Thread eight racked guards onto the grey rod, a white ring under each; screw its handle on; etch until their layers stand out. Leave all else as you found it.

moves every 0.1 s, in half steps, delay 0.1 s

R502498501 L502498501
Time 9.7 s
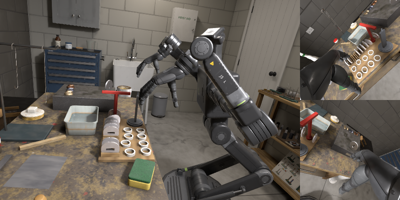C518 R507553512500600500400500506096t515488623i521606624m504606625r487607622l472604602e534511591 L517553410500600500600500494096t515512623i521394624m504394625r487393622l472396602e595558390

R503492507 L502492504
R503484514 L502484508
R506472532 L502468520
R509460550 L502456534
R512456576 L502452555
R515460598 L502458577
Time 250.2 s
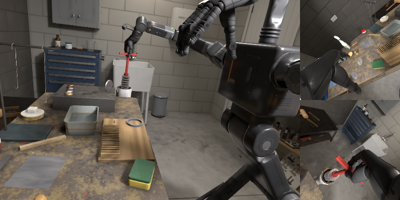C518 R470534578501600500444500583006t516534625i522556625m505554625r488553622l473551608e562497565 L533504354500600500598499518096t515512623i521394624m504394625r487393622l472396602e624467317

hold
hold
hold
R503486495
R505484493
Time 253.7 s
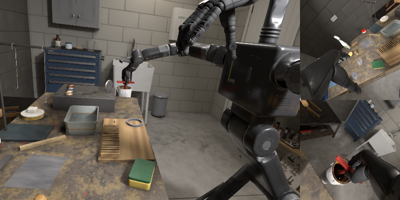C518 R469582578501600500444500583006t516534625i522556625m505554625r488553622l473551608e559510565 L533504354500600500598499518096t515512623i521394624m504394625r487393622l472396602e624467317

hold
hold
hold
hold
hold
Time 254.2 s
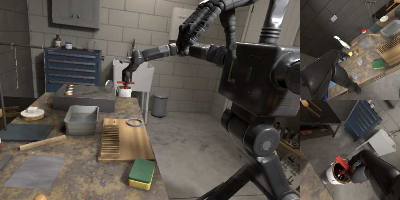C518 R470583578500600500444500583006t516534625i522556625m505553625r488553622l473551608e559510565 L533504354500600500598499518096t515512623i521394624m504394625r487393622l472396602e624467317

hold
hold
hold
hold
hold
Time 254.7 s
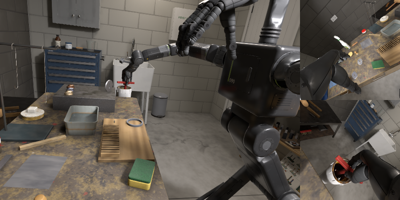C518 R470583578500600500444500583006t516534625i522556625m505553625r488553622l473551608e559510565 L533504354500600500598499518096t515512623i521394624m504394625r487393622l472396602e624467317

hold
hold
hold
hold
hold
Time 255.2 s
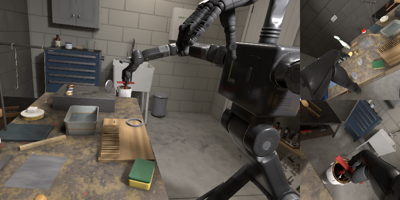C518 R470583578500600500444500583006t516534625i522556625m505553625r488553622l473551608e559510565 L533504354500600500598499518096t515512623i521394624m504394625r487393622l472396602e624467317

hold
hold
hold
Rt501530487
hold
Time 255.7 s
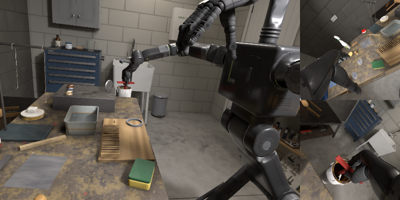C518 R470583578500600500444500583006t516534625i522556625m505553625r488553622l473551608e559510565 L533504354500600500598499518096t515512623i521394624m504394625r487393622l472396602e624467317

hold
hold
hold
hold
hold
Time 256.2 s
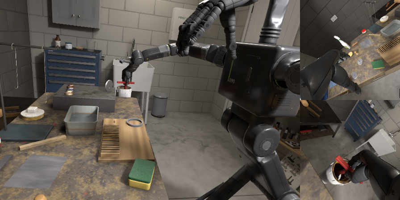C518 R470583578500600500444500583006t516534625i522556625m505553625r488553622l473551608e559510565 L533504354500600500598499518096t515512623i521394624m504394625r487393622l472396602e624467317

hold
hold
hold
hold
hold
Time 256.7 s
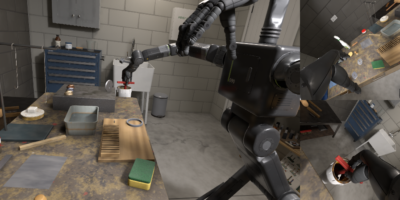C518 R470583578500600500444500583006t516534625i522556625m505553625r488553622l473551608e559510565 L533504354500600500598499518096t515512623i521394624m504394625r487393622l472396602e624467317

hold
hold
hold
hold
hold
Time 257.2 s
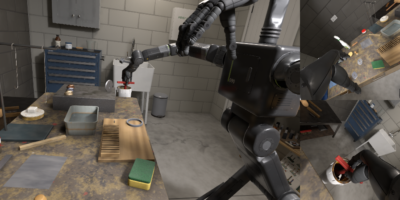C518 R470583578500600500444500583006t516534625i522556625m505553625r488553622l473551608e559510565 L533504354500600500598499518096t515512623i521394624m504394625r487393622l472396602e624467317

hold
hold
hold
hold
hold
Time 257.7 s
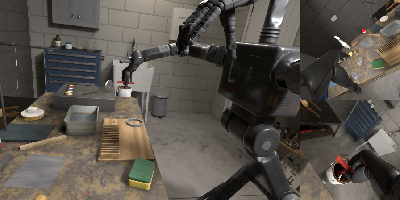C518 R470583578500600500444500583006t516534625i522556625m505553625r488553622l473551608e559510565 L533504354500600500598499518096t515512623i521394624m504394625r487393622l472396602e624467317

hold
hold
hold
hold
hold
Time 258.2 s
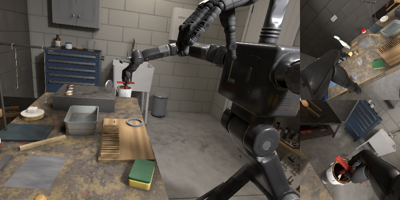C518 R470583578500600500444500583006t516534625i522556625m505553625r488553622l473551608e559510565 L533504354500600500598499518096t515512623i521394624m504394625r487393622l472396602e624467317

hold
hold
hold
hold
hold
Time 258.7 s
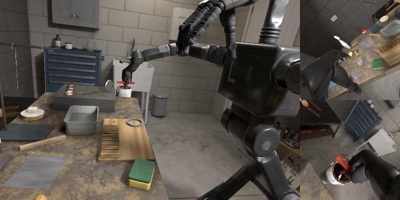C518 R470583578500600500444500583006t516534625i522556625m505553625r488553622l473551608e559510565 L533504354500600500598499518096t515512623i521394624m504394625r487393622l472396602e624467317

hold
hold
hold
hold
hold
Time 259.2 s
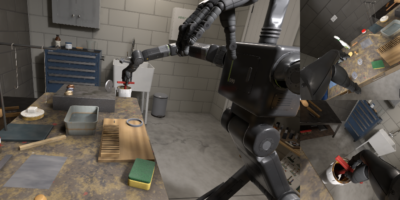C518 R470583578500600500444500583006t516534625i522556625m505553625r488553622l473551608e559510565 L533504354500600500598499518096t515512623i521394624m504394625r487393622l472396602e624467317

hold
hold
hold
hold
hold
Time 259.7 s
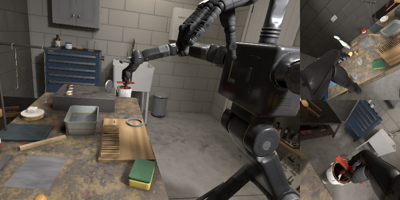C518 R470583578500600500444500583006t516534625i522556625m505553625r488553622l473551608e559510565 L533504354500600500598499518096t515512623i521394624m504394625r487393622l472396602e624467317

hold
hold
hold
hold
hold
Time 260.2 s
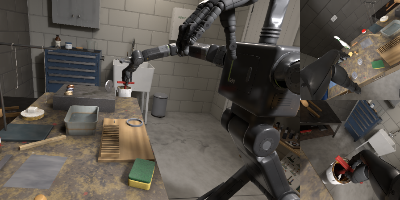C518 R470583578500600500444500583006t516534625i522556625m505553625r488553622l473551608e559510565 L533504354500600500598499518096t515512623i521394624m504394625r487393622l472396602e624467317

hold
hold
hold
hold
hold
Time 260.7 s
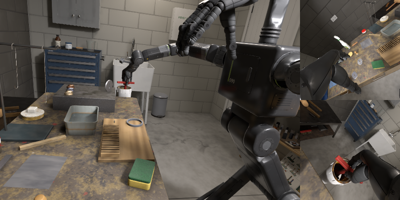C518 R470583578500600500444500583006t516534625i522556625m505553625r488553622l473551608e559510565 L533504354500600500598499518096t515512623i521394624m504394625r487393622l472396602e624467317

hold
hold
hold
hold
hold
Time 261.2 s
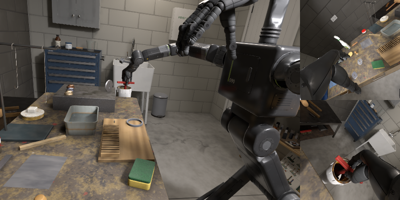C518 R470583578500600500444500583006t516534625i522556625m505553625r488553622l473551608e559510565 L533504354500600500598499518096t515512623i521394624m504394625r487393622l472396602e624467317

hold
hold
hold
hold
hold
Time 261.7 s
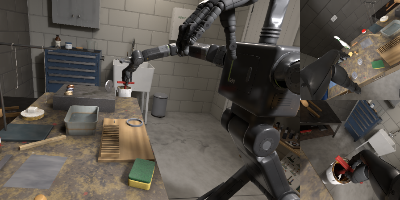C518 R470583578500600500444500583006t516534625i522556625m505553625r488553622l473551608e559510565 L533504354500600500598499518096t515512623i521394624m504394625r487393622l472396602e624467317

hold
hold
hold
hold
hold
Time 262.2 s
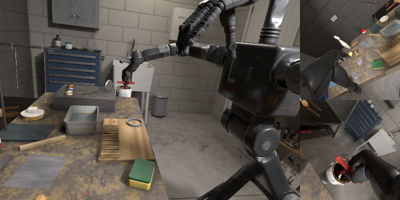C518 R470583578500600500444500583006t516534625i522556625m505553625r488553622l473551608e559510565 L533504354500600500598499518096t515512623i521394624m504394625r487393622l472396602e624467317

hold
hold
hold
hold
hold
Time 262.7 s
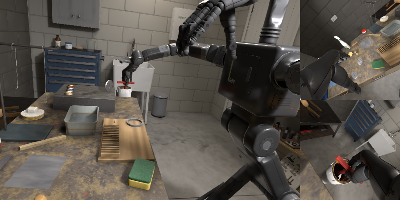C518 R470583578500600500444500583006t516534625i522556625m505553625r488553622l473551608e559510565 L533504354500600500598499518096t515512623i521394624m504394625r487393622l472396602e624467317

hold
hold
hold
hold
hold
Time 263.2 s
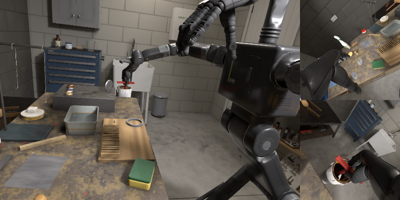C518 R470583578500600500444500583006t516534625i522556625m505553625r488553622l473551608e559510565 L533504354500600500598499518096t515512623i521394624m504394625r487393622l472396602e624467317

hold
hold
hold
hold
hold
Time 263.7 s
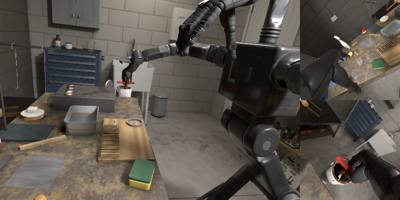C518 R470583578500600500444500583006t516534625i522556625m505553625r488553622l473551608e559510565 L533504354500600500598499518096t515512623i521394624m504394625r487393622l472396602e624467317

hold
hold
hold
hold
hold
